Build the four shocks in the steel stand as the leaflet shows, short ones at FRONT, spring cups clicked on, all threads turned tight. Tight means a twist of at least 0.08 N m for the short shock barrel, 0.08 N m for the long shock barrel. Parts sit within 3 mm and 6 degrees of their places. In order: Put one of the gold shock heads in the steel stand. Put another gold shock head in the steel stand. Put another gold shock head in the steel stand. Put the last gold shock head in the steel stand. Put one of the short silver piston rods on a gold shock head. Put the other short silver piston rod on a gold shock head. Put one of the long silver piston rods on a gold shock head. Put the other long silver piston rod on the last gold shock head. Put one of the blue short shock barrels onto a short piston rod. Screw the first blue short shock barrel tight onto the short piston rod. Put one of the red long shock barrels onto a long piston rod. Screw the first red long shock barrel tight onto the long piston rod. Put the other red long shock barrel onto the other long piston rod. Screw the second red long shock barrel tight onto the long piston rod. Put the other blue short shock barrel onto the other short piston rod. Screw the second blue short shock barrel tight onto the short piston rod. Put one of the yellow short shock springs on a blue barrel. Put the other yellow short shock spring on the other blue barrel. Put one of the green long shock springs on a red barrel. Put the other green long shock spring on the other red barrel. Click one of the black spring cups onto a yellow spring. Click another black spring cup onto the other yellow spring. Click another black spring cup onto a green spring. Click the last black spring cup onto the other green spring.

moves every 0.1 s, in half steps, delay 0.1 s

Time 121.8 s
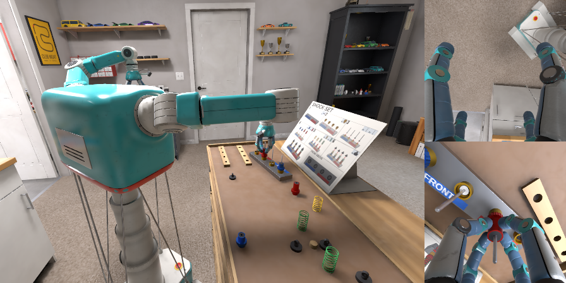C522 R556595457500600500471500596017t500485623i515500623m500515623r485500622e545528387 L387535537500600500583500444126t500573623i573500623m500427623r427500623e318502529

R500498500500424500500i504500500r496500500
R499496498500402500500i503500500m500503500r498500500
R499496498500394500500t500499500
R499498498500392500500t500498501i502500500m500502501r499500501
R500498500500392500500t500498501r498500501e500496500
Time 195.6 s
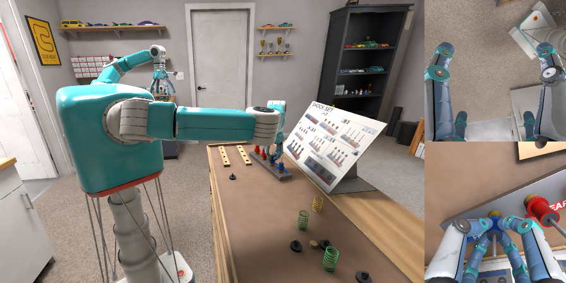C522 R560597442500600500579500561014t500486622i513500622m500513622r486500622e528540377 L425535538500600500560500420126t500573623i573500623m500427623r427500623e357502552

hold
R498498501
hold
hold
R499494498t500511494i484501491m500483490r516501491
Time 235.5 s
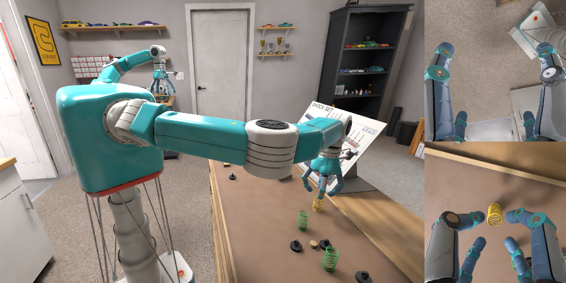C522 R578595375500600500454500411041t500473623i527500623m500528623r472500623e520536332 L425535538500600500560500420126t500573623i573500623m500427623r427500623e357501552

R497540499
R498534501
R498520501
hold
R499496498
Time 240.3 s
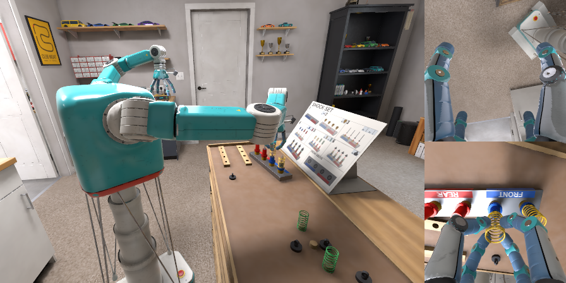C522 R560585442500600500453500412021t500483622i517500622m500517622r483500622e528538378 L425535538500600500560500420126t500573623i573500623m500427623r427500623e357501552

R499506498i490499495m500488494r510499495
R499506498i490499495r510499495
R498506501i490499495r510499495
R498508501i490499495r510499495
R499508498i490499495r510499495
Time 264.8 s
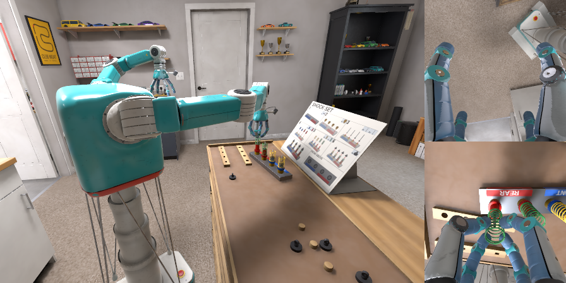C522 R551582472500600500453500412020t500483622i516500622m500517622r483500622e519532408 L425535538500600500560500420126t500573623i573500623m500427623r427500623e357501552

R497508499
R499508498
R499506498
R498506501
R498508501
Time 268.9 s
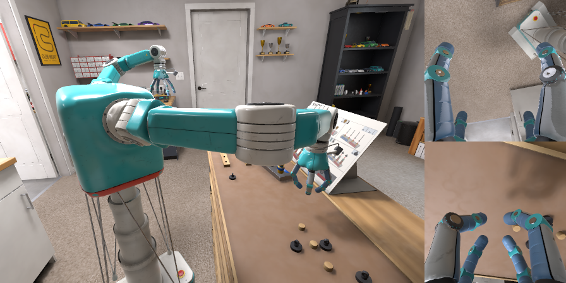C522 R567589370500600500453500412034t500476623i524500623m500524623r476500623e515525322 L425535538500600500560500420126t500573623i573500623m500427623r427500623e357501552

R515514394
R517512393
R517512393
R515512394
R515512398
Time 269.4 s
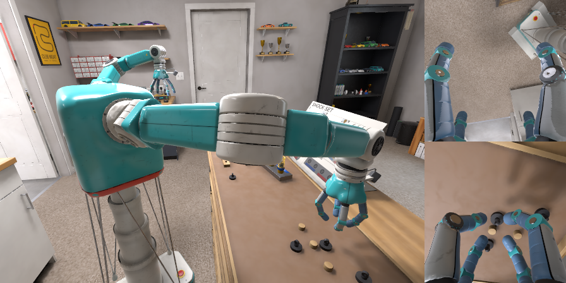C522 R572593341500600500453500411034t500476623i524500623m500524623r476500623e508521315 L425535538500600500560500420126t500573623i573500623m500427623r427500623e357501552

R513514405
R508518430
R505520458
R502514480
hold
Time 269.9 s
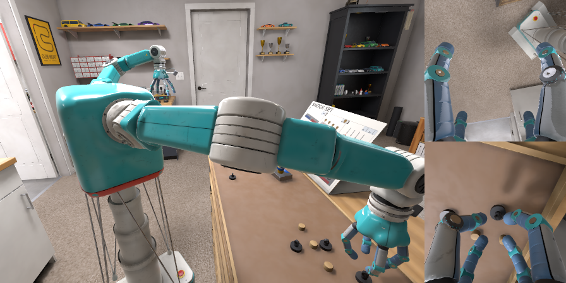C522 R575598320500600500453500411034t500476623i524500623m500524623r476500623e507523313 L425535538500600500560500420126t500573623i573500623m500427623r427500623e357501552

hold
R500496500
hold
R500500500500506500500i499500500
R498516501500534500500t500504499i494500498m500494498r506500498
R499532503500558500500t500499500i499500500m500500501r499500500
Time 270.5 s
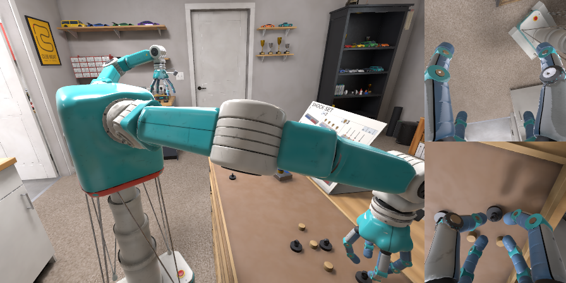C522 R576599320500600500452500412034t500476623i524500623m500524623r476500623e507524313 L425535538500600500560500420126t500573623i573500623m500427623r427500623e357501552

R501536502500542500500t500504499i493500498m500493498r507500498
R500528500499516498500t500499501i502500501m500502501r498500501
R497516499
hold
Rr498500501
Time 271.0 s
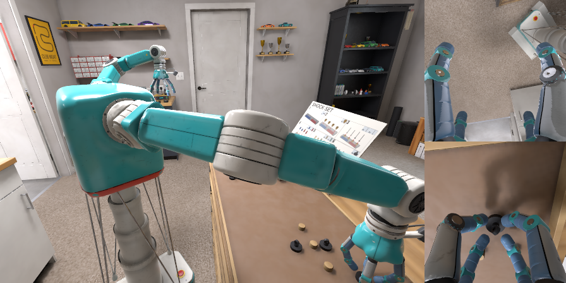C522 R576607320500600500429500430030t500478623i521500623m500521623r479500622e508528314 L425535538500600500560500420126t500573623i573500623m500427623r427500623e357501552

hold
Rt500504500i496500500m500496500r503500500
Rt500505500i495500500m500495500r505500500
Rt500505500i495500500m500495500r505500500
Rt500505500i495500500m500495500r505500500
Rt500505500i495500500m500495500r505500500
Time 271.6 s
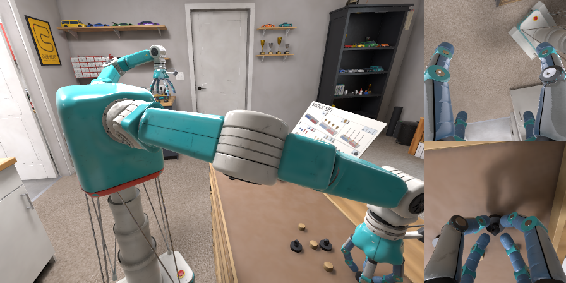C522 R576607320500600500429500429023t500482623i518500623m500518623r481500623e508528314 L425535538500600500560500420126t500573623i573500623m500427623r427500623e357501552

Rt500505500i495500500m500495500r505500500
Rt500505500i495500500m500495500r505500500
Rt500505500i495500500m500495500r505500500
Rt500505500i494500500m500494500r505500500
Rt500505500i494500500m500494500r506500500
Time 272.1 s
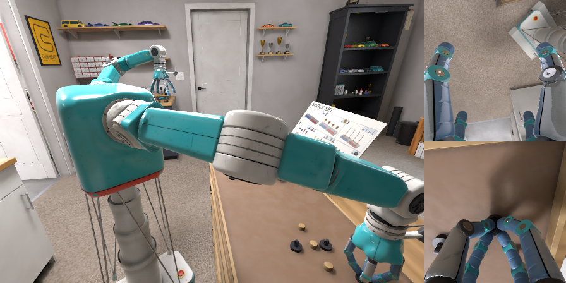C522 R576607320500600500429500429008t500490623i512500624m500512624r488500624e508528314 L425535538500600500560500420126t500573623i573500623m500427623r427500623e357501552

Rt500505499i499500499m500494499r501500499
Rt500501499i497500498m500497499r503500498
Rt500506497i488500494m500491495r511500494
Rt500511494i481500490m500484490r518500490
R498494501t500514491i477500486m500480486r523500486
R500480500r522500487
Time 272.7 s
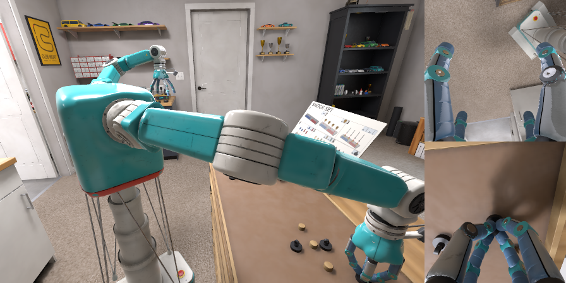C522 R576607320500600500429500429001t500493623i510500624m500508623r489500623e508528314 L425535538500600500560500420126t500573623i573500623m500427623r427500623e357501552

R499462504m500481487
R496454531500504500500r521500487
R492454559500510500500
R492460583500512500500
R491466594500512500500
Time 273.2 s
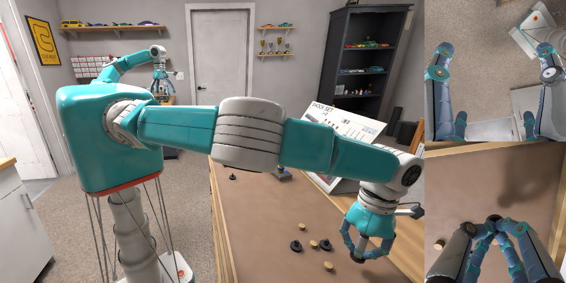C522 R575597329500600500426500433000t500493623i509500624m500507623r489500624e507523313 L425535538500600500560500420126t500573623i573500623m500427623r427500623e357501552

R490470596500512500500
R491470598501512502500
R489470599501510502500
R489472599500510500500
R491472598500512500500
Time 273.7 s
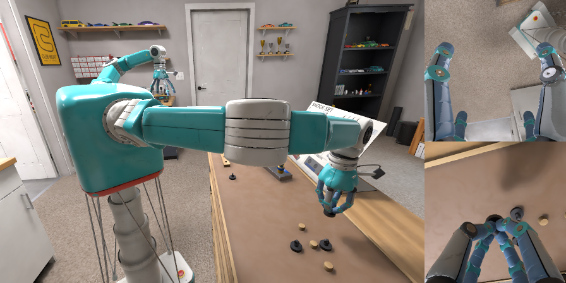C522 R572590355500600500420500441000t500493623i509500624m500507623r489500624e511523318 L425535538500600500560500420126t500573623i573500623m500427623r427500623e357501552

R491470598500512500500
R489470599500512500500
R488472597502512499500e531508549
R488472597502512499500e530504553
R488470597500510500500
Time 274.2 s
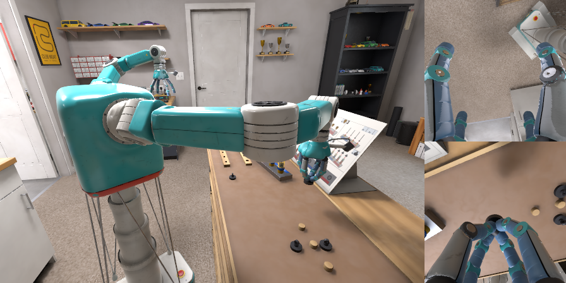C522 R569583382500600500413500450000t500493623i509500624m500507623r489500624e519526329 L425535538500600500560500420126t500573623i573500623m500427623r427500623e357501552

R489470599500510500500
R490472596500512500500
R488472597500512500500
R488472597500512500500
R489472592499512498500
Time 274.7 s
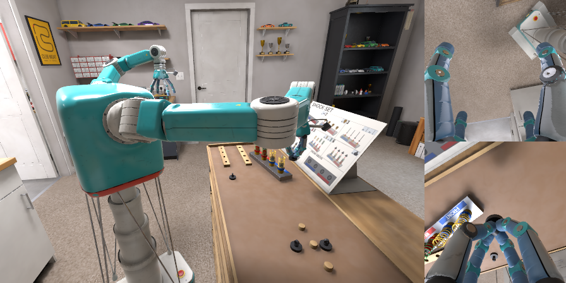C522 R567575409499600500408499460000t500493623i509500624m500507623r489500624e526528347 L425535538500600500560500420126t500573623i573500623m500427623r427500623e357501552

R490476583499512498500
R491490562502510499500
R494502540502510499500
R497504518
hold
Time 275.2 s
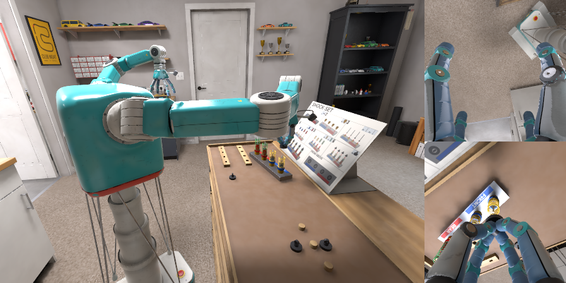C522 R565573426500600500405500469000t500493623i509500624m500507623r489500624e529528363 L425535538500600500560500420126t500573623i573500623m500427623r427500623e357501552

hold
R497498499500500500500
hold
R499504498
R499512498
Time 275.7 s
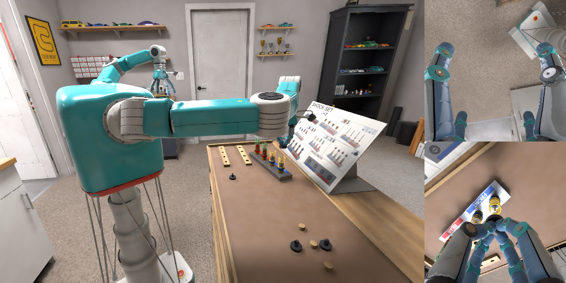C522 R565573426500600500405500470000t500493623i509500624m500507623r489500624e529528364 L425535538500600500560500420126t500573623i573500623m500427623r427500623e357501552

R499522498
R497528499
R497526499
R497520499
R500514500
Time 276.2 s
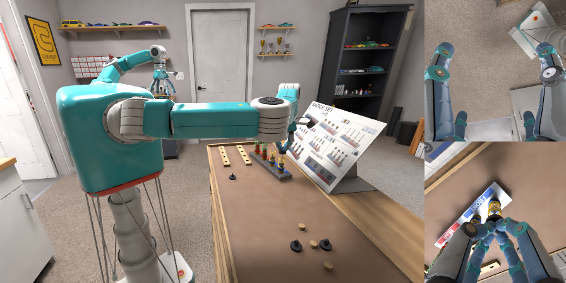C522 R565580426500600500405500470000t500493623i509500624m500507623r489500624e529531364 L425535538500600500560500420126t500573623i573500623m500427623r427500623e357501552

R500508500
R497504499
R497504499
R499502498
R499502498
